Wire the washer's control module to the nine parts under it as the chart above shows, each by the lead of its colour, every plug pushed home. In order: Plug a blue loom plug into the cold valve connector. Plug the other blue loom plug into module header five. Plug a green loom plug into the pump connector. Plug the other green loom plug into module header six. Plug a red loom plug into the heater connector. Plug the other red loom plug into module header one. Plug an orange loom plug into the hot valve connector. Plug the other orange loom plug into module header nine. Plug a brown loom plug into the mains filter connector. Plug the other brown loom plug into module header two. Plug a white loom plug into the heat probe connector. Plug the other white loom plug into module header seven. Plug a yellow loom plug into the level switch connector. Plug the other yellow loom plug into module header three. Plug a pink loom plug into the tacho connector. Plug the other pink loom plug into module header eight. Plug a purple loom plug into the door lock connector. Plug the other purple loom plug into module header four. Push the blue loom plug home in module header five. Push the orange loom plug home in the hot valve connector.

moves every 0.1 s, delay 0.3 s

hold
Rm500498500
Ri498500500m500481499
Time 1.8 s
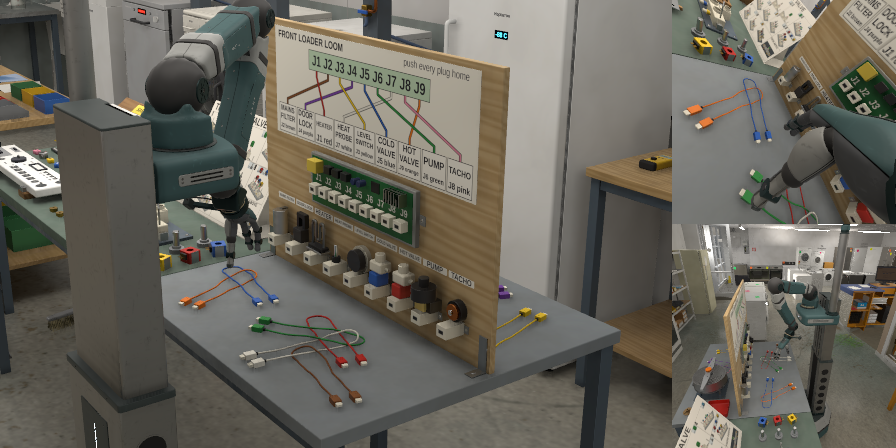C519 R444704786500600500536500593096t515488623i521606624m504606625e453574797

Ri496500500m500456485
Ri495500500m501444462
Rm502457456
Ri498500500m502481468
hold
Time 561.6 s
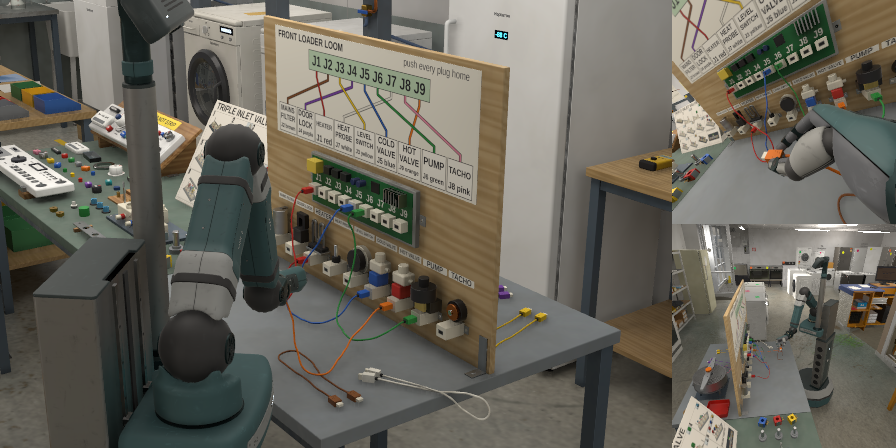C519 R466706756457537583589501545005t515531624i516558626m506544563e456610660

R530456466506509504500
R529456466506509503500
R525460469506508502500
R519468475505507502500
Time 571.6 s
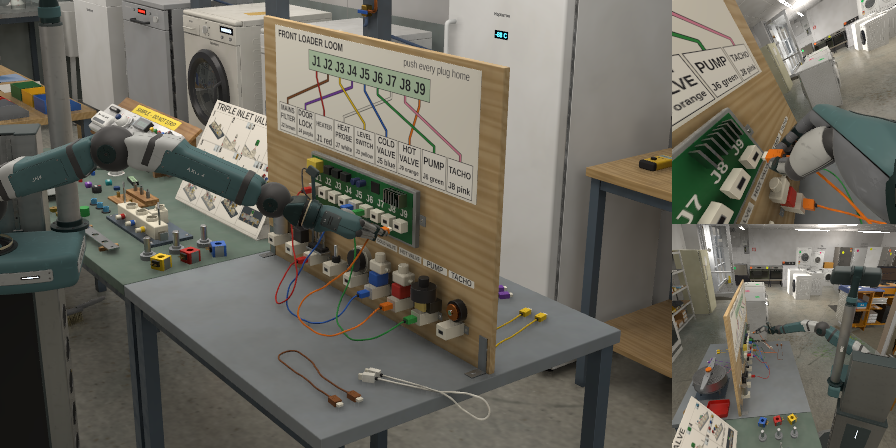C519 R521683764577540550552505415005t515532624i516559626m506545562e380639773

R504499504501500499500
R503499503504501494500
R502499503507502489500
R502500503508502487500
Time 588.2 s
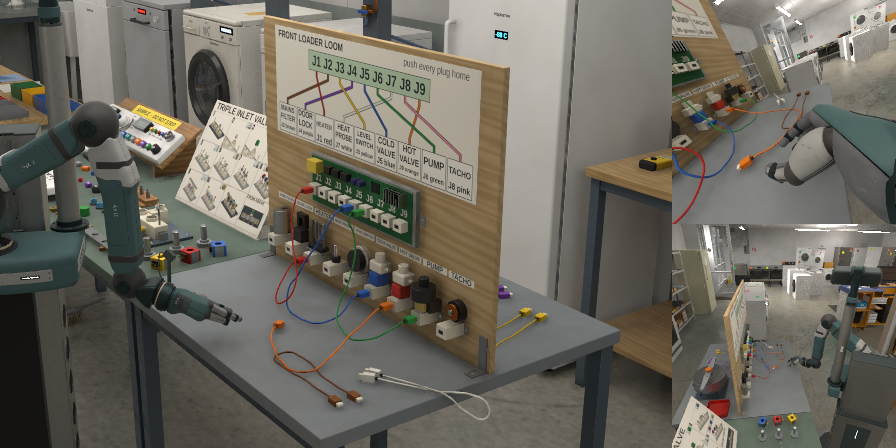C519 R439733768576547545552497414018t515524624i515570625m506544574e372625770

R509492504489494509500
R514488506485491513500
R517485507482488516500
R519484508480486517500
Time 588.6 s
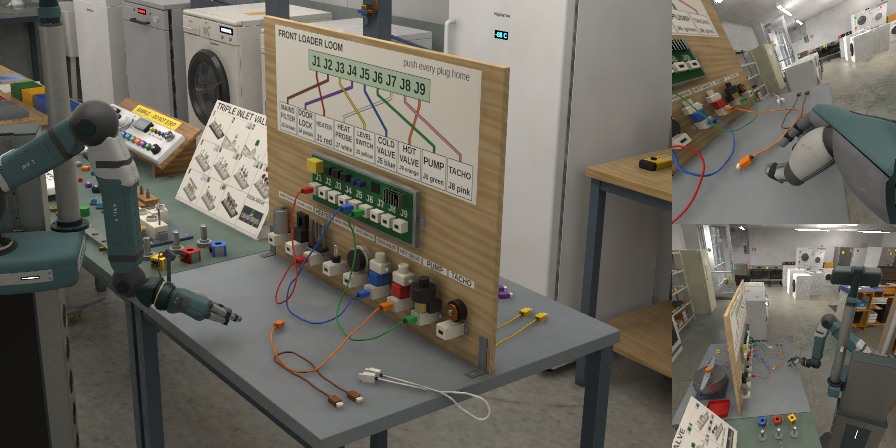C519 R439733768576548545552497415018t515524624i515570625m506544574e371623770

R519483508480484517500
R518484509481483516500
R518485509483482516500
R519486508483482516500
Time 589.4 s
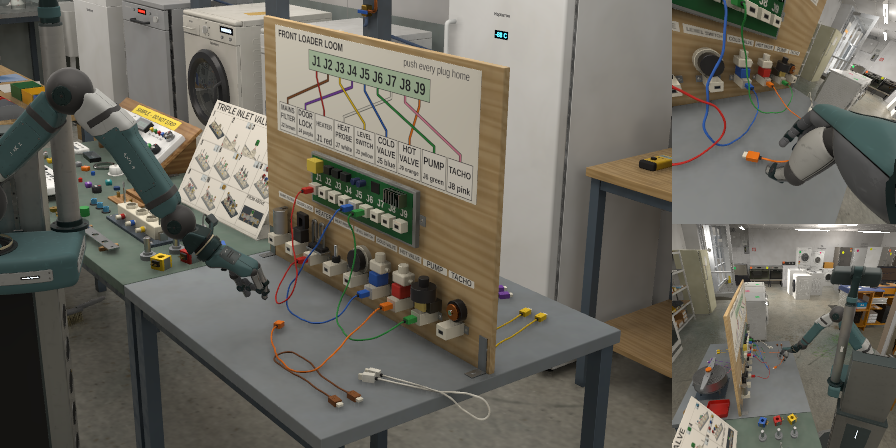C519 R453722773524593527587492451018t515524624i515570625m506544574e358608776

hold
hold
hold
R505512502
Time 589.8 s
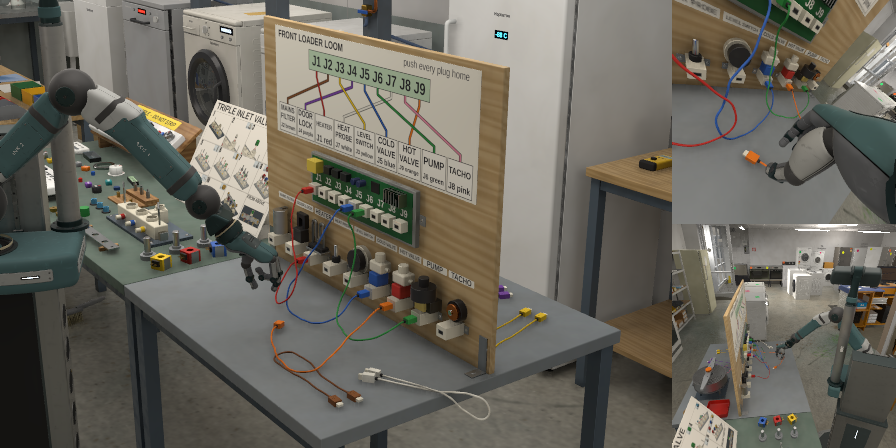C519 R457718775506598517595499469018t515524624i515570625m506544574e360609777

R510524503501500500500
R514533504
R514536504
R511536504501500499500
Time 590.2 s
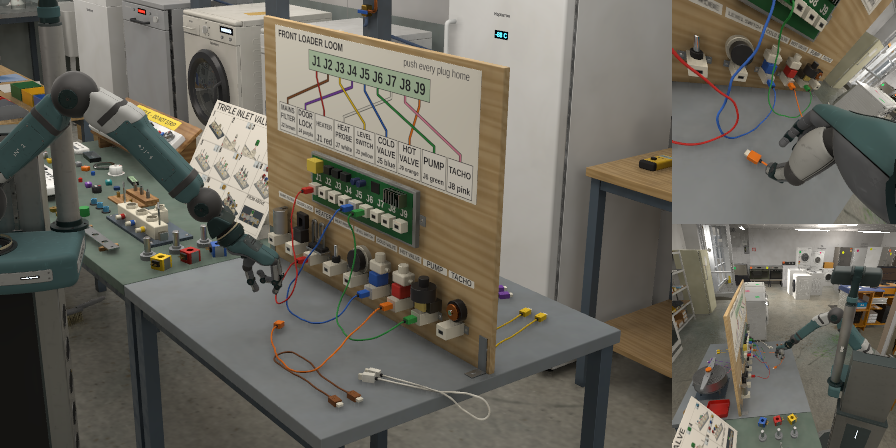C519 R458722776505598517595500469018t515524624i515570625m506544574e361611777

R507534504
R504524503
R501515501
R499506500
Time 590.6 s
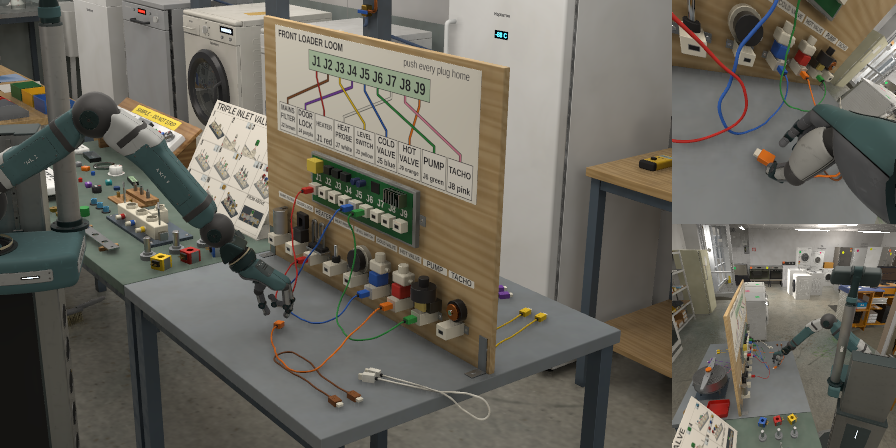C519 R464737777506598518595500469018t515524624i515570625m506544574e371621777

R499502500
hold
hold
Rt500504500i500495500
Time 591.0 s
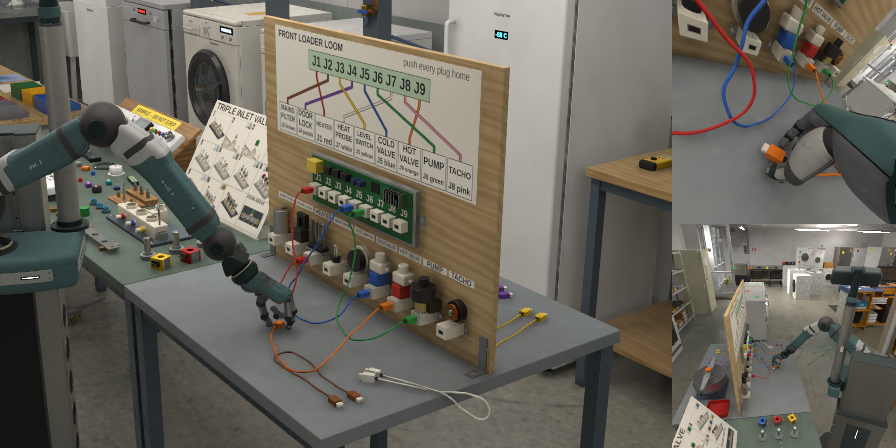C519 R465743778506598518595500469018t515524624i515570625m506544574e374627778

hold
Rt500504500i500494500
Rt500504500i500494500
Ri500494500
Rt499504500i500494500
Rt500504500i501494500
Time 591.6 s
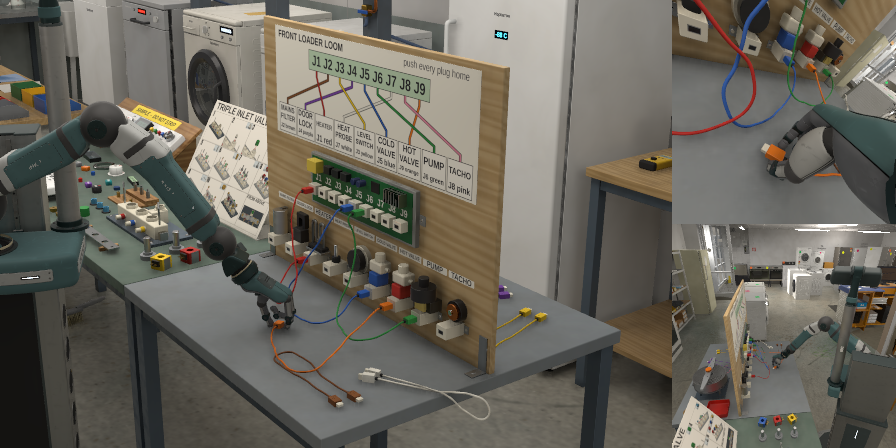C519 R465743778506598518595500469012t515527624i515566626m506544574e374627778

Rt500501500i501497499
Rt501504499i501494498m501500499
Rt501509497i501491496m501500497
Rt501511497i501490497
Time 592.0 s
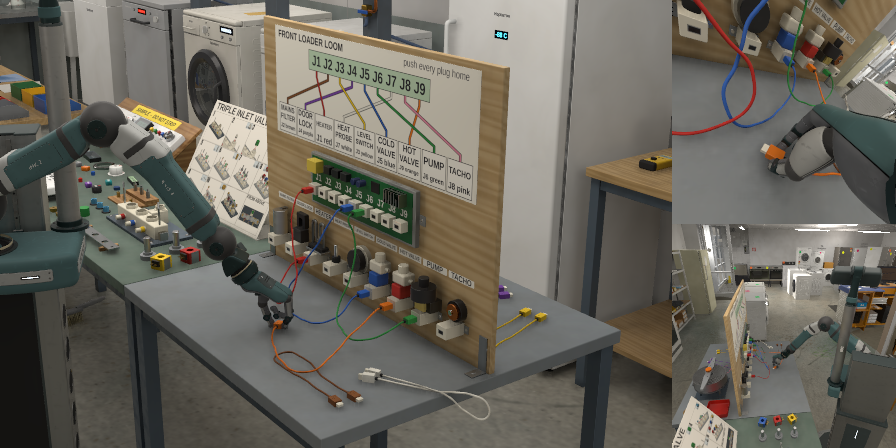C519 R465743778506598518595500469007t515530625i516560626m506544574e374627778

Rt501512497i502490497m500500497
Rt501511497m500500497
Rm500500497
Rm500500497
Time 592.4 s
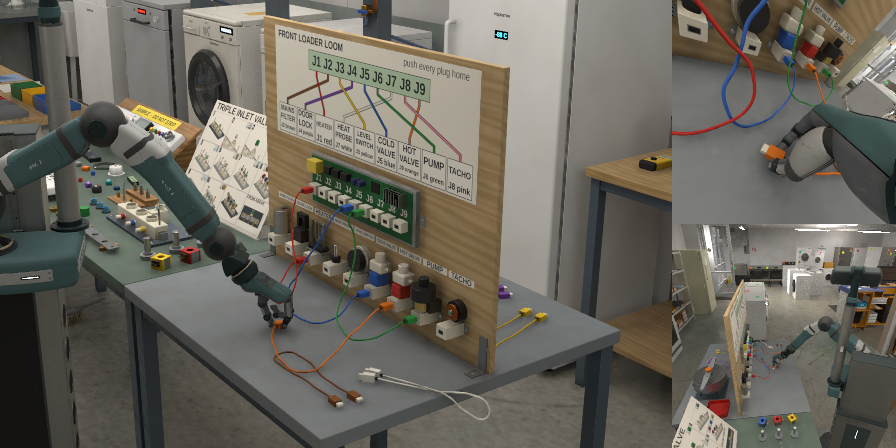C519 R465743778506598518595500469006t515531624i516559625m507544571e374627778

R500500500501501500500t501509498i501490497m500500497
R499500499505506497500t501507498i501492497m500500497
R498501498509512495500t501506499i500493498m500500497
R497501498512516493500i500494498
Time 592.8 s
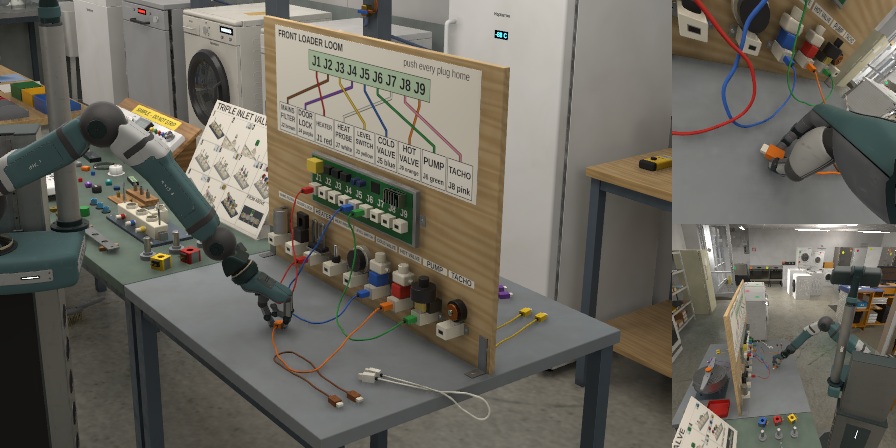C519 R465743778506598518595500469005t516531624i517559626m507544568e374627778

R497502498514517492500t501505499
R497502498515517492500i501495499m500500501
R497503498515516492500
R497503498515515490500m500500502
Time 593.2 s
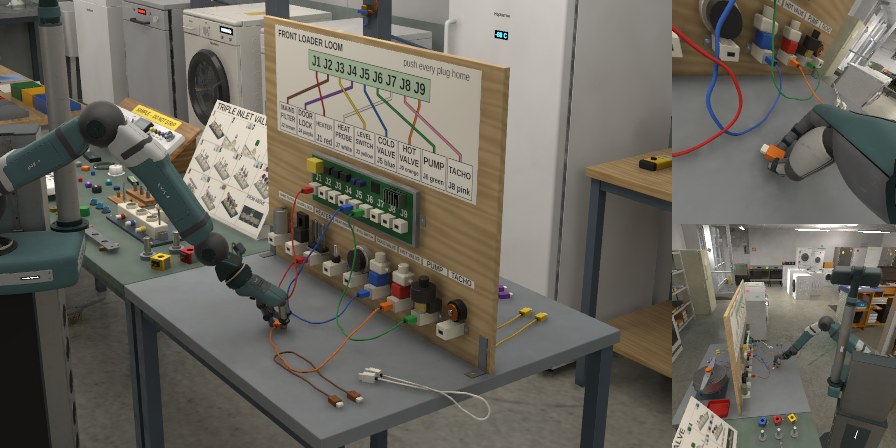C519 R464743778519594530588498452006t515531624i516559626m507544565e374626777

R496503498515514488500t500504499
R496504499515513486500
R497504499515511484500m500500501
R497504499514510483500
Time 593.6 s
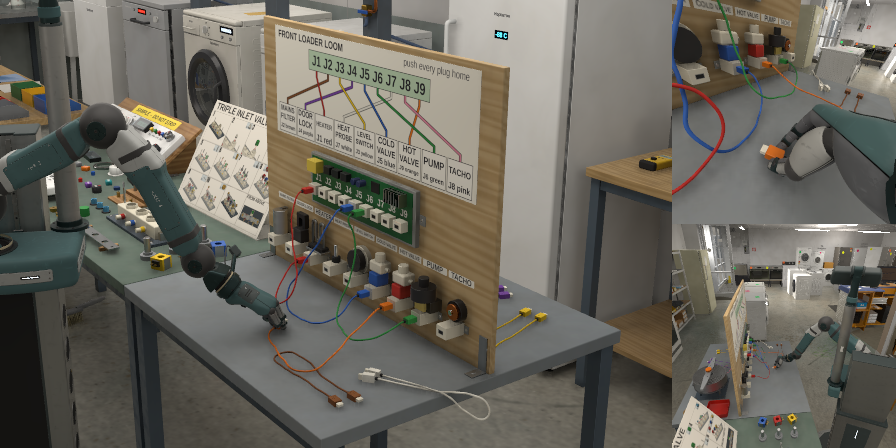C519 R464743778540581543574500432006t516531624i516560626m507544566e374627776

R497504499514509483500
R498504499513507484500t501504499m500500501
R498504500512505485500i500495498
R499502500507503490500
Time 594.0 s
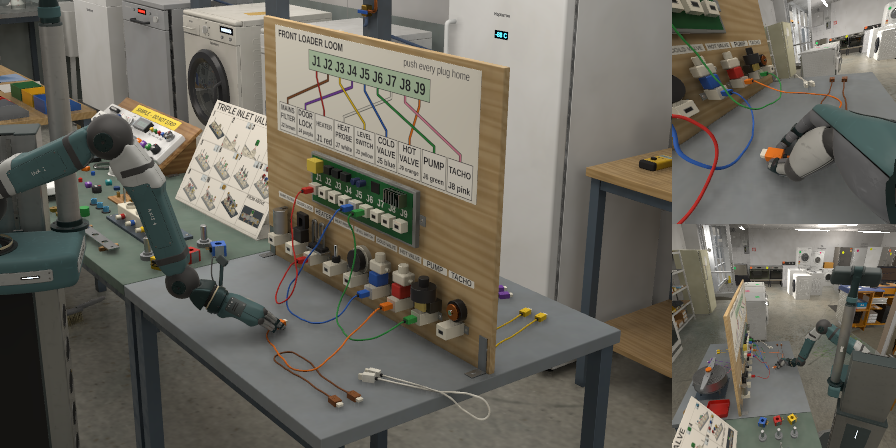C519 R464744777564558550562499421006t516530624i516560626m507544567e378633776

R499501500
hold
hold
hold
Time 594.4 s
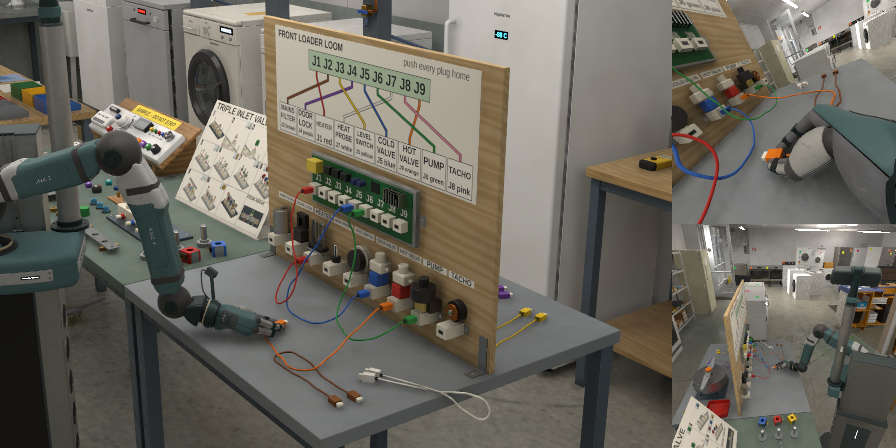C519 R463744777576539552557500418007t516530624i516559625m507544568e381642775

hold
R496495497t501507499i501495499
R493488494500501500500t501512497i502489497
R491475489501502500500t501518494i503483494m500500498
R494465485501503500500t501518494i503481493m500500497
R509457483501503500500t501519494i503481493
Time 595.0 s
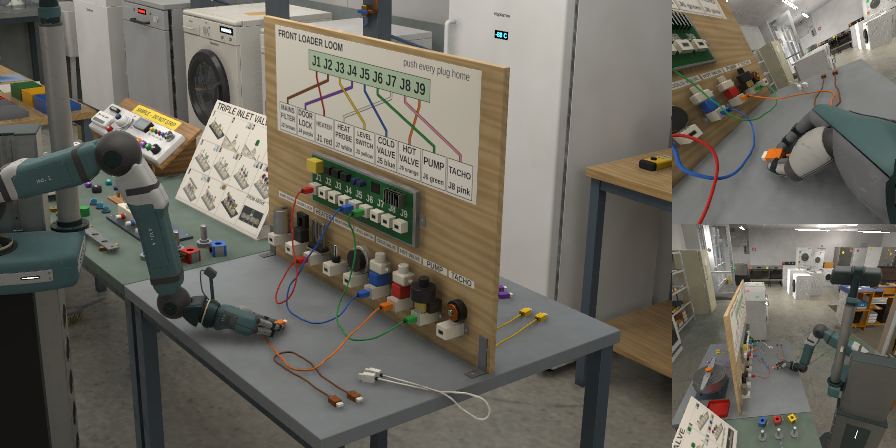C519 R463744777576539552556500417006t516530624i516559625m507544568e381641775

R525452483501503500500m500500497
R532451482501503500500m500501498
R534451481501503500500
R534451480501503500500
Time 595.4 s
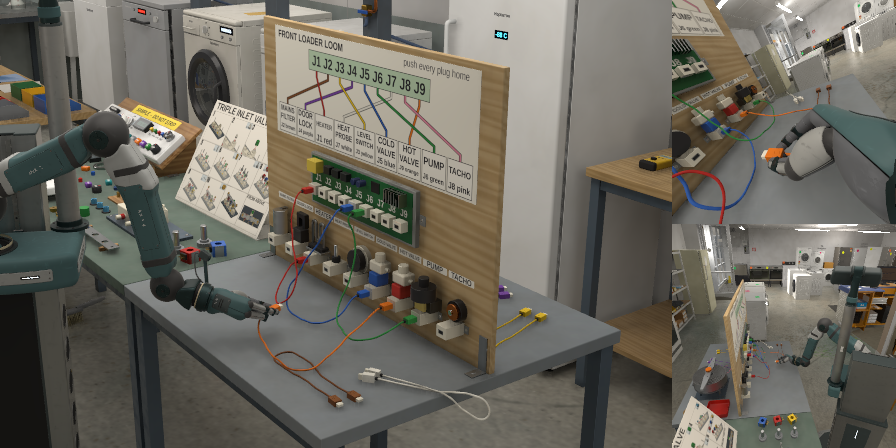C519 R462730771578538549553501415005t516532624i516559626m507544565e375629773

R533451479501503499500
R533451478501503499500
R533451477501503500500
R534452478501503500500
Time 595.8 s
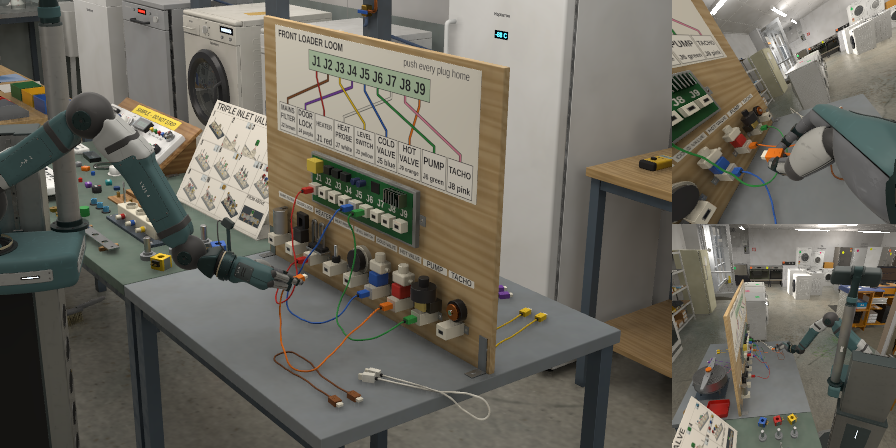C519 R475711764580538547550502413005t516532624i516559626m507545563e368620771

R536457482501502499500
R543476498501500499500
R549497515500497500500
R549508525500496500500
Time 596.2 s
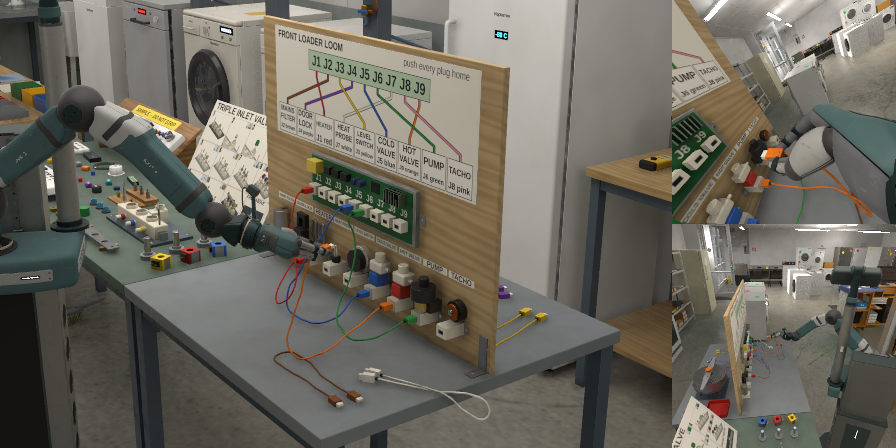C519 R491687754582536544546504411005t516532624i516559626m507545563e365616769

R542509527500496499500
R530505522500497499500
R519503514500498499500
R509502507
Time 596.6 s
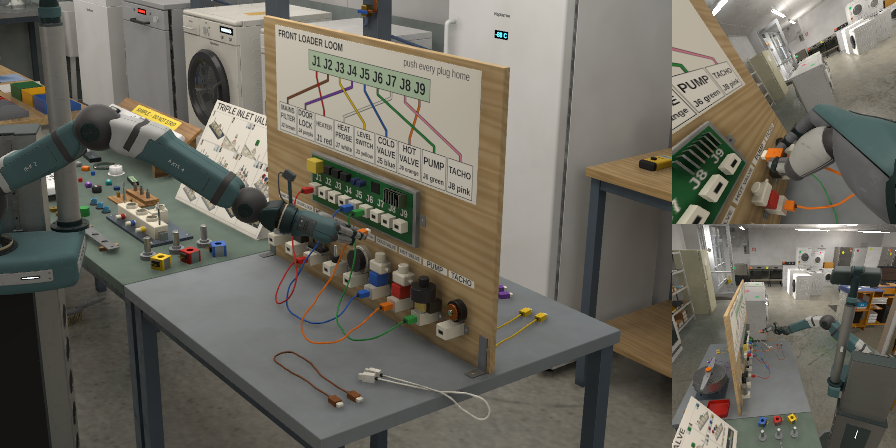C519 R509682756581536546548504412005t516532624i516559626m507545563e375629770

R502501502
hold
R499500500500500500500
hold
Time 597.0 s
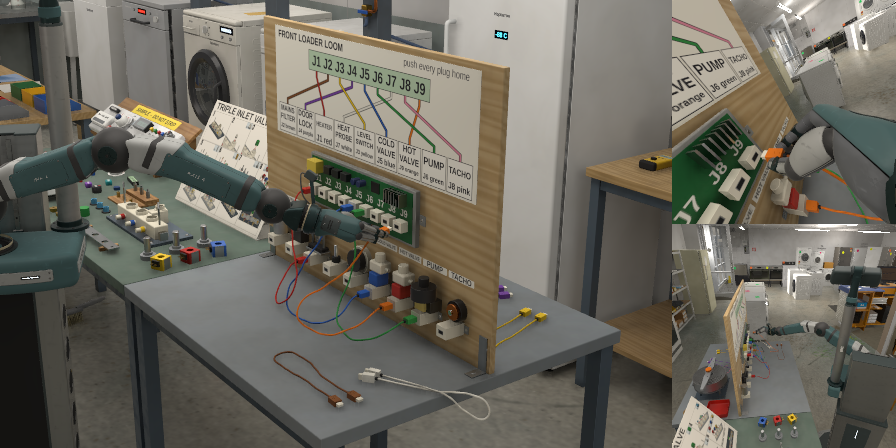C519 R521684764579536550552504415005t516532624i516559626m507545563e380640772

hold
R502499501497499504500
R505499503495498507500
R504499503497498505500
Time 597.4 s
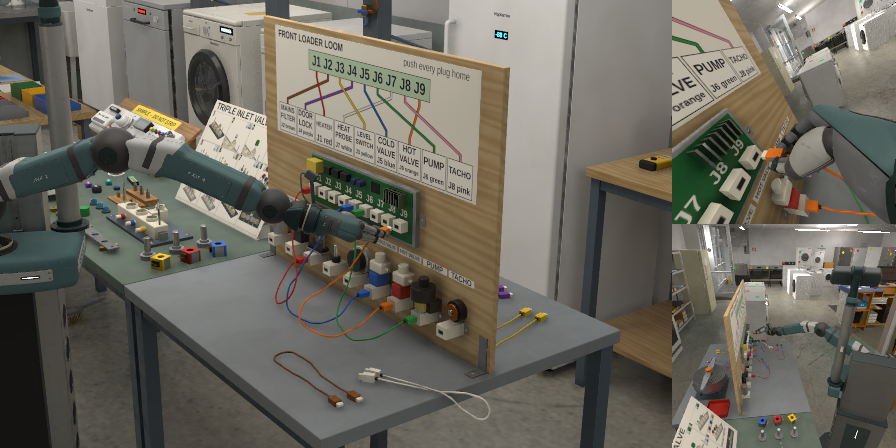C519 R521684764579535550552504415005t516532624i516559626m507545563e380640772

R502500502
R503499502
R505500503
R506500504
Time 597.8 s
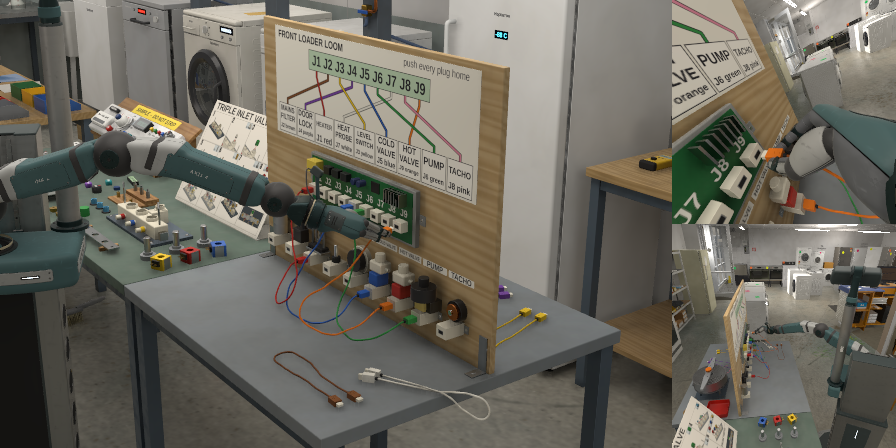C519 R522684765575543550554504416005t516532624i516559626m507545563e381642773

R505500504500500499500
R502498503502501496500
R501498503505502492500
R501500503507502489500
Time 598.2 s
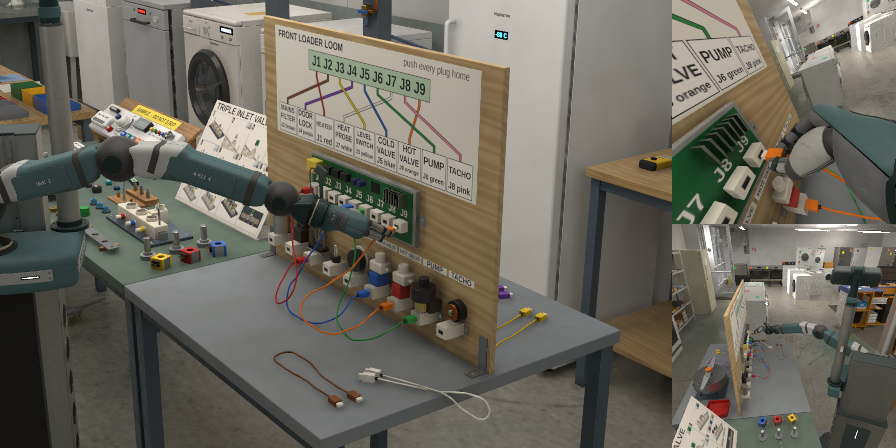C519 R524684766575543550554504416005t516532624i516559626m507545563e382645773

R501501503507502489500
R502501503507501489500t504518494m500500499
R502501503507501489500
hold
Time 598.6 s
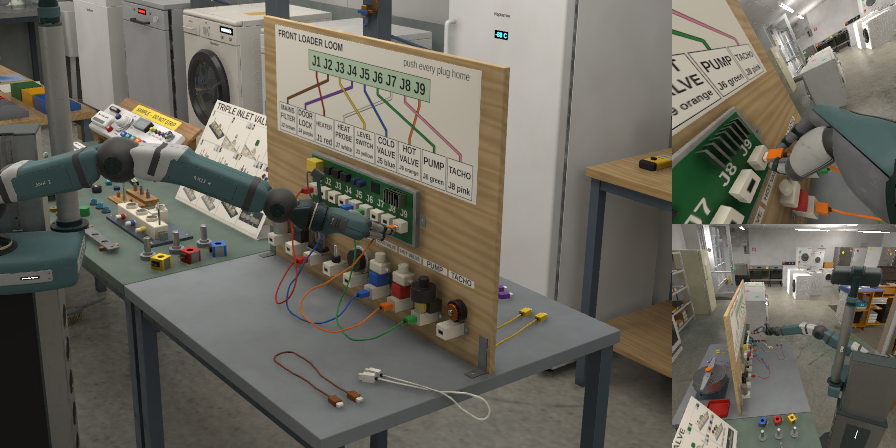C519 R525683767579534551553504415005t514532624i516559626m507545563e382645773

R502498502502500497500
hold
R501500501t503518494i504480492
hold
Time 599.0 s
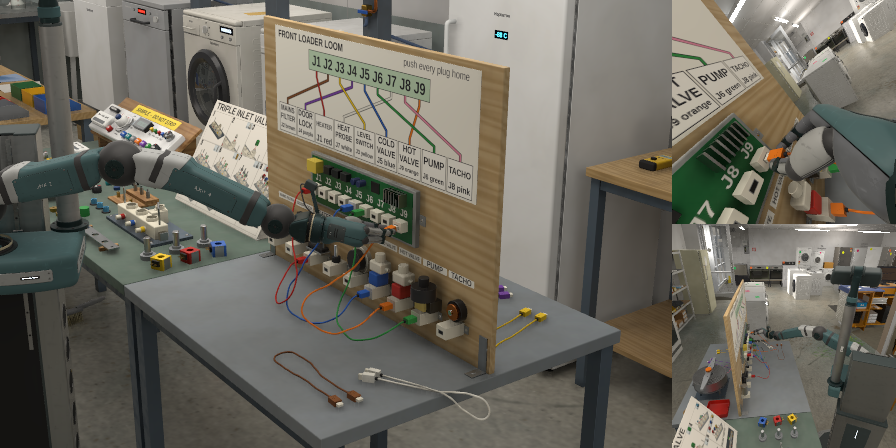C519 R525684767584517552552504414005t514532624i516559626m507545563e383647774

hold
hold
hold
hold
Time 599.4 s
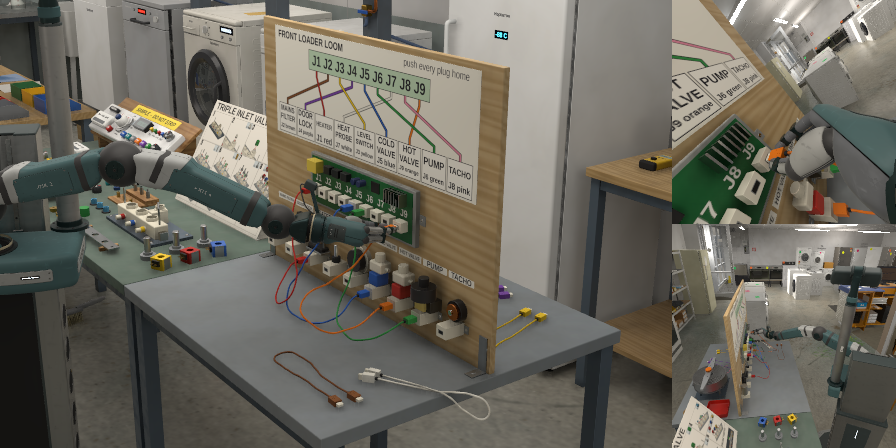C519 R525683767584516552552504414005t515532624i519559626m507545562e383647774

R501498502501500500500
R501498502502500501500t503526490i501472487
R501498502503500502500t503529488i501470485
R502498502503500502500
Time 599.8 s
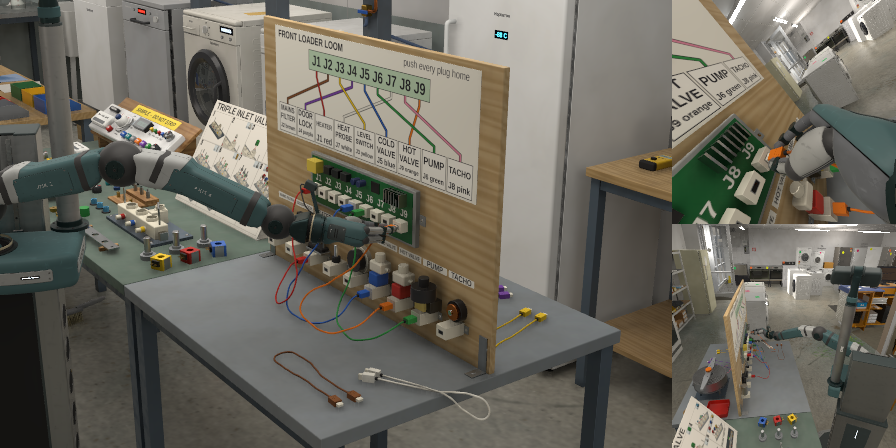C519 R525684767584516552552505414005t515532624i520559626m507545562e383647774

R502498502502500502500i505469485
R503499503502500501500
R503499504t506529488
R504500504
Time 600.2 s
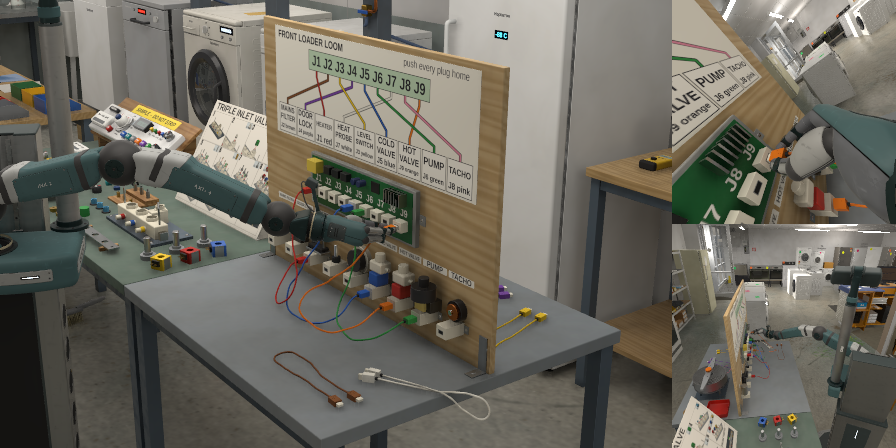C519 R525683768584516552551509414004t513533624i516559626m507545562e383647774

hold
hold
hold
hold
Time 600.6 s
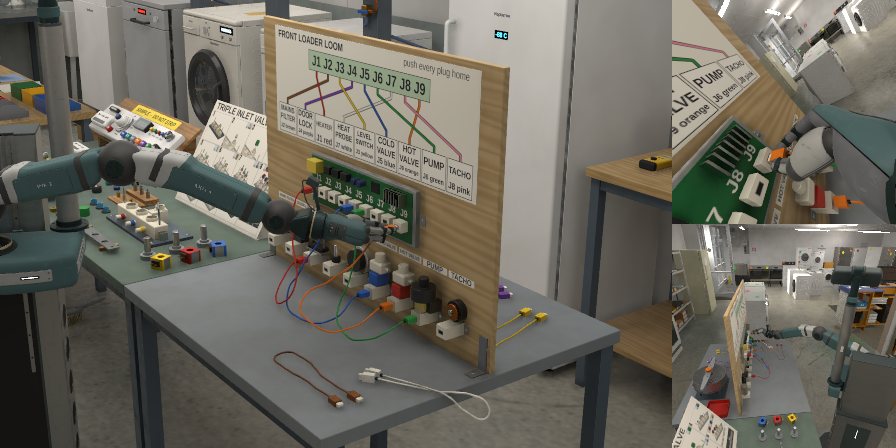C519 R526683768584516552551511415004t512533624i516559626m507545562e383647774

hold
R503500503501500501500
R503500503502500502500t507533485i506465481
R504500504502500502500t508534484i507464480
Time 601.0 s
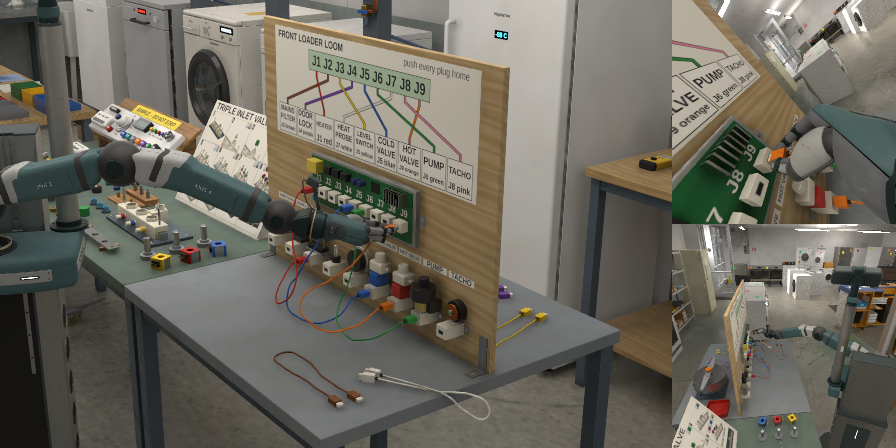C519 R526683768584516552551511415004t512533624i516559626m507545562e383647774

R504499504502500502500
R504499505502500501500t508534484
R504499505502500501500
R504500505
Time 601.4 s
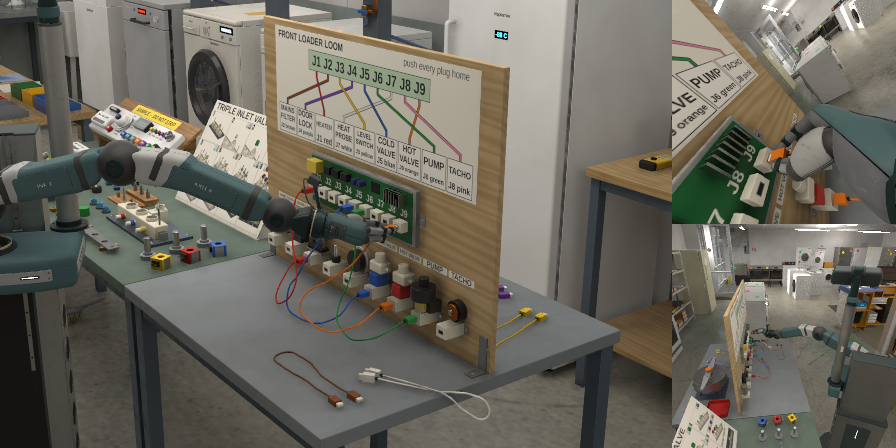C519 R526683768584517552550514415003t511533624i516559626m507545562e383647774

R505500505
hold
hold
hold
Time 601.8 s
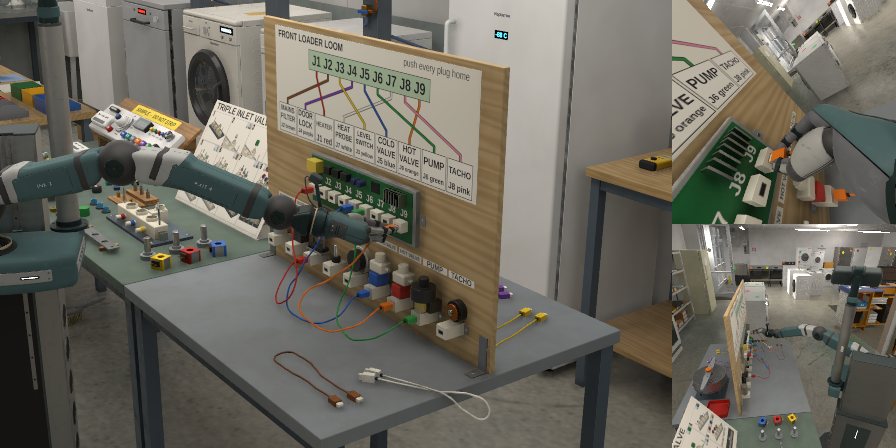C519 R526683768584517552549518415003t510534623i516559626m507545562e383647774

R504500505501500500500t510538481i509459476
R504500505501500501500t510541478i509457473
Rt511542477i510456472
R505501505
R505501506i510455471
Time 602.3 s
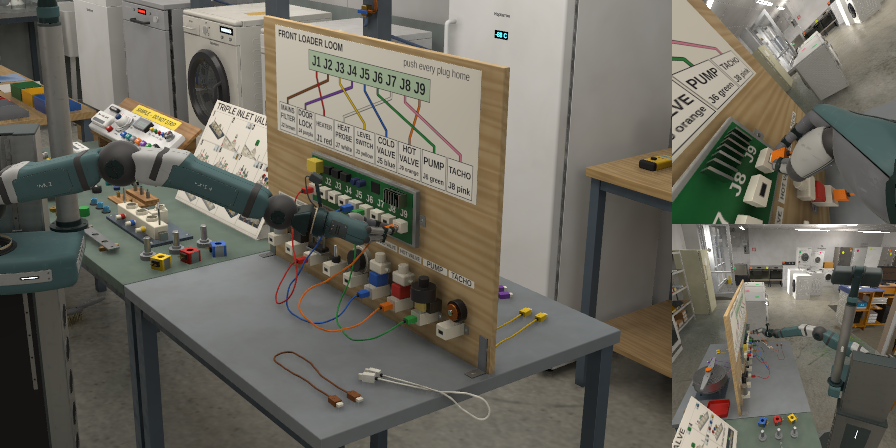C519 R526682768584517552549518415003t510534623i516559626m507545562e383647774

hold
R506501507
R507501508
R507501508500499500500
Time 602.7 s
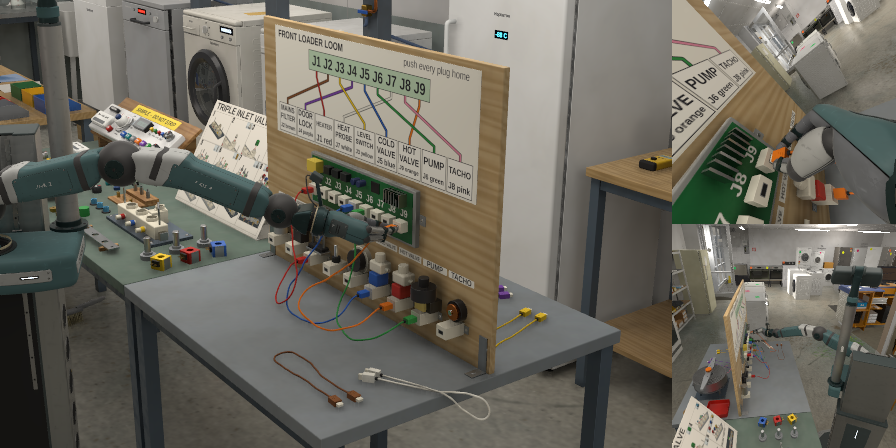C519 R526682768584517552549519415002t509535623i516559626m507545562e383647774

R507501508
hold
R507502508
hold
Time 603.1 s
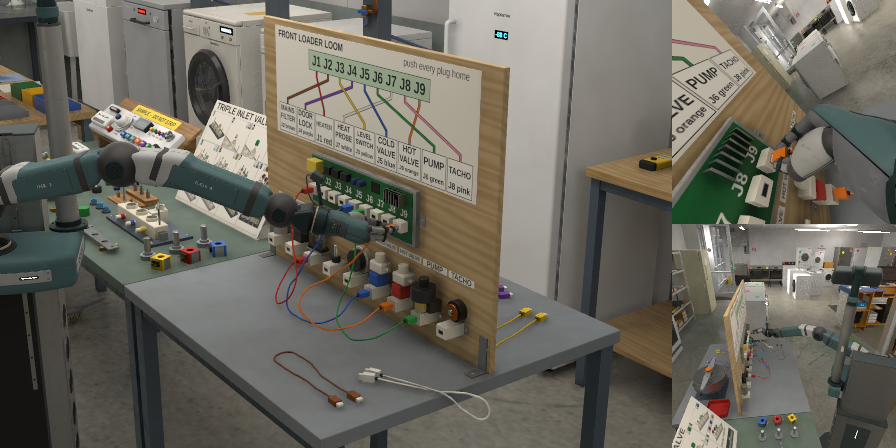C519 R526682768583517552549519415002t509535623i516559626m507545562e383648774

hold
hold
R503502506
R500502505500500499500
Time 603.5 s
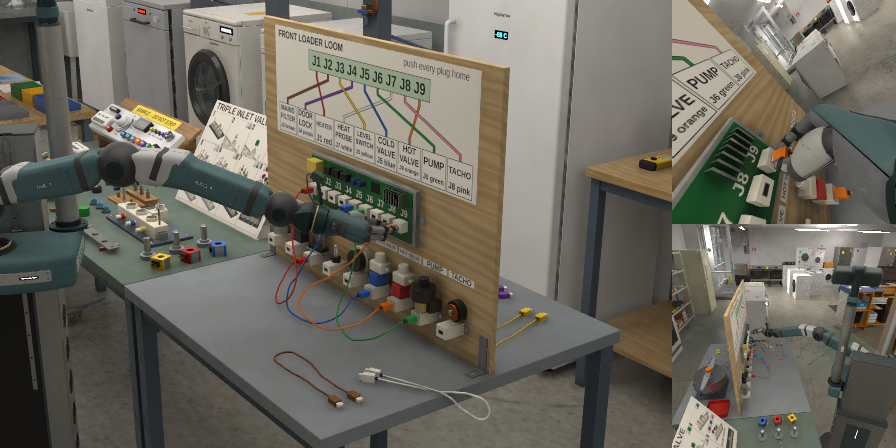C519 R526682768583517552549519415002t508536622i516560626m507545562e383648774

R500502505
R502501506
R504501507
R505501508500499500500
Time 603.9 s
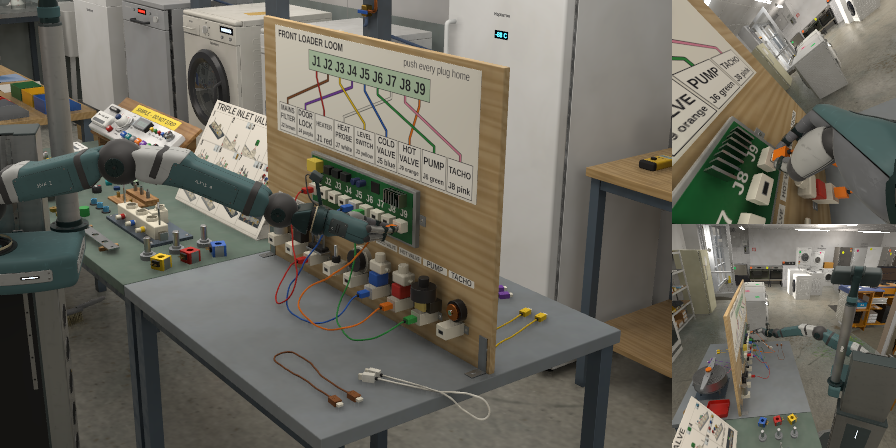C519 R526682769583517552549519415001t509537622i516561626m507545562e383646774

R506501509
R507501509
hold
hold
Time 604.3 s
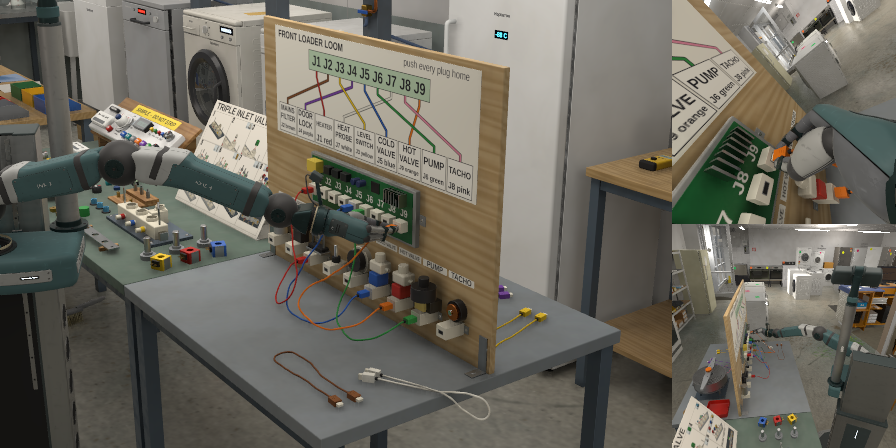C519 R526682769583517552549519415001t509537622i516561626m507545562e383647774

R506502508
hold
hold
R502502507
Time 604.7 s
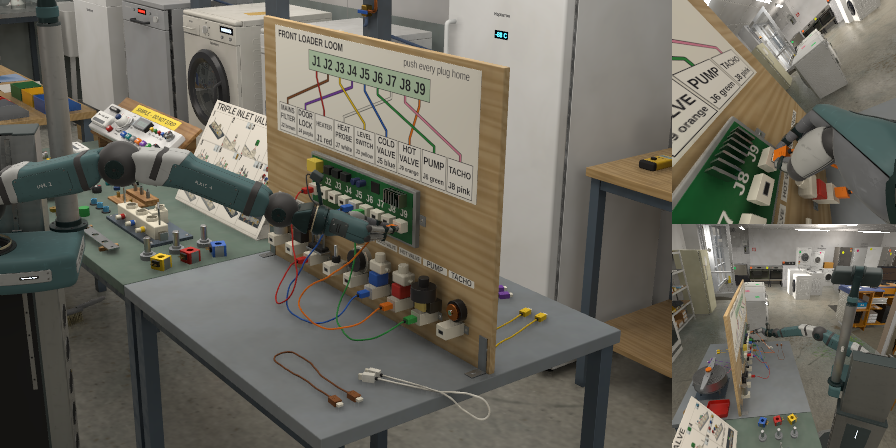C519 R526682769583517553549519415001t508537622i516561626m507545562e383648774

R499502506t513543474i511449465
Rt513543473i512448464
Ri512447463
R504501508
R506501509
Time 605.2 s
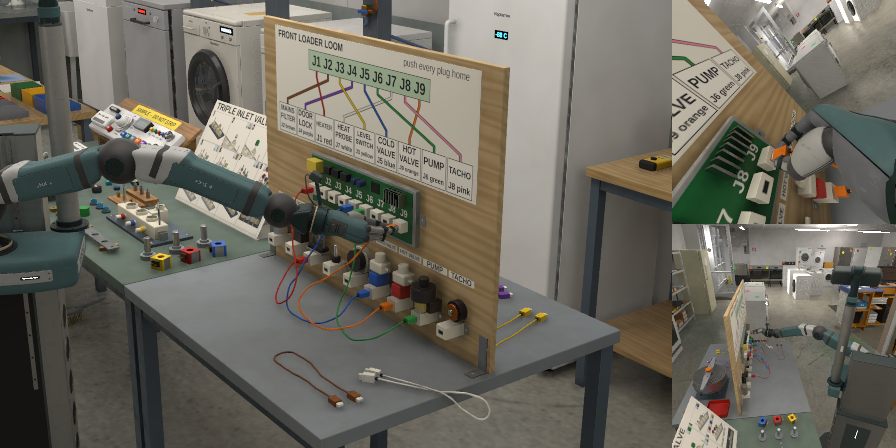C519 R526682769583517553549519415001t509538622i516562627m507545562e383646774

R508501511500499500500
R509501511
R508502510500499500500
hold
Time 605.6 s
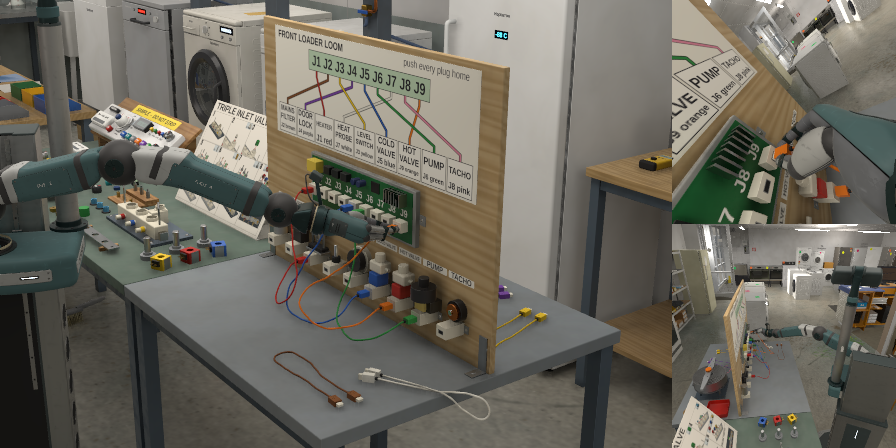C519 R526682769583517553550519415000t508541621i516565627m507545563e383647775

hold
hold
hold
hold
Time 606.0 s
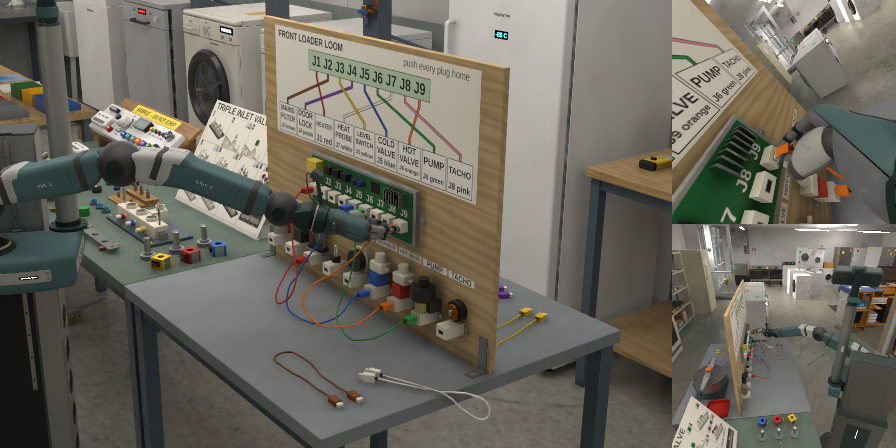C519 R526682770583517553550520415000t508542620i515566627m507545563e383648775

hold
hold
R504502507
R501502506
hold
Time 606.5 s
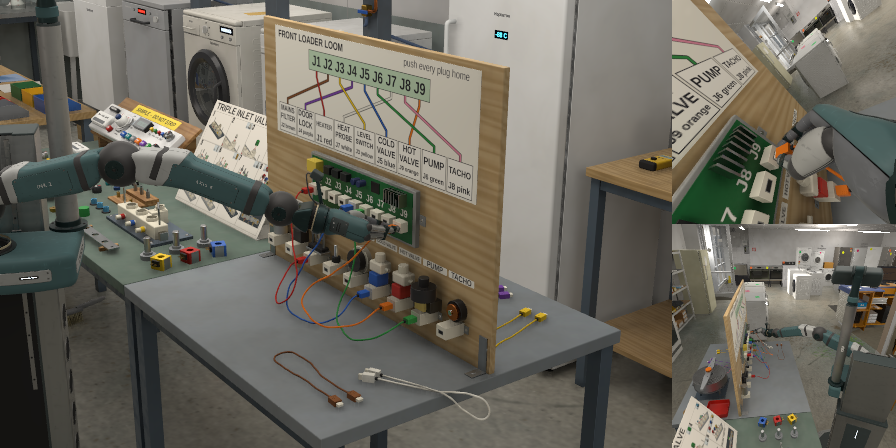C519 R526682770583517553550520415000t508543620i515566627m507545563e383648775

hold
R504502508
R506502509
R507501510
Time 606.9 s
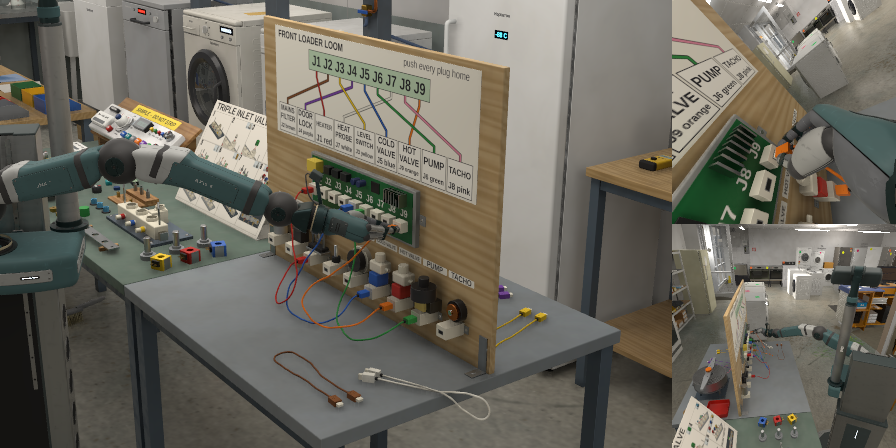C519 R526682770583517553550519415000t508543620i515567627m507545563e383646775

R507502510
R507502510
Rt513536476
R507502509
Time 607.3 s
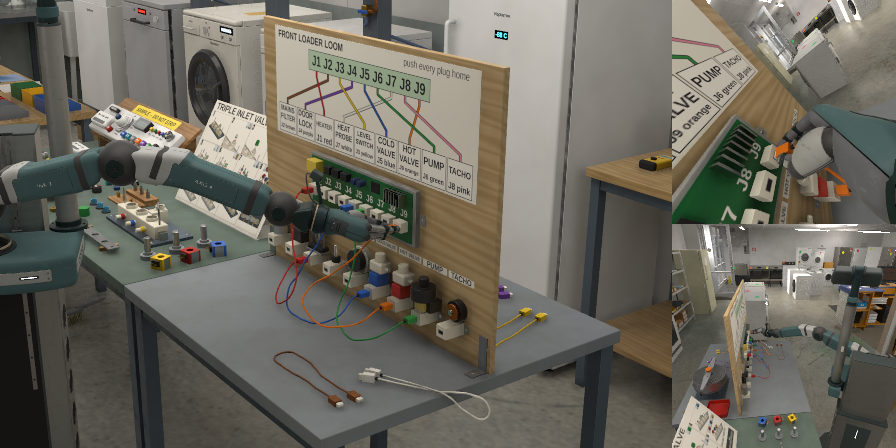C519 R526682770583517553550520416000t508543620i515567627m507545563e383647775

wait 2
R504502507
R501502505
hold
R503501507
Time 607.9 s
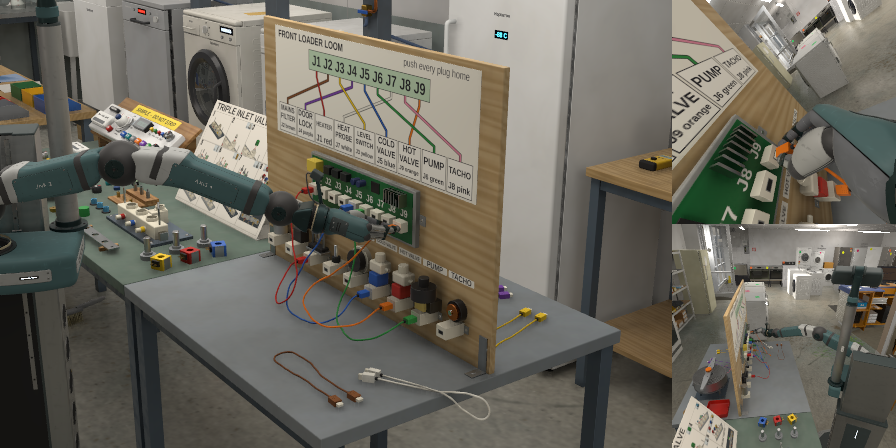C519 R526682770583517553550520416000t508544620i515567627m507545563e383647775

R505501509
R507501510
R509501511
R510502512
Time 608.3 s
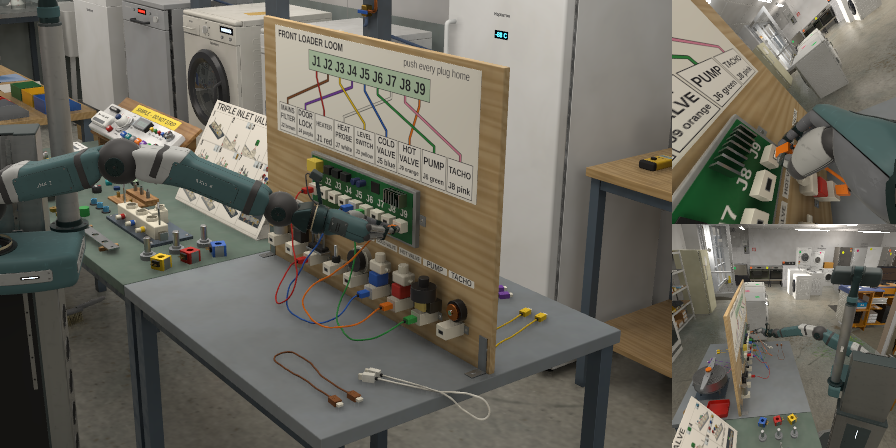C519 R526682770583517553550519415000t508544620i515567627m507545563e383646775

hold
hold
hold
R509503511
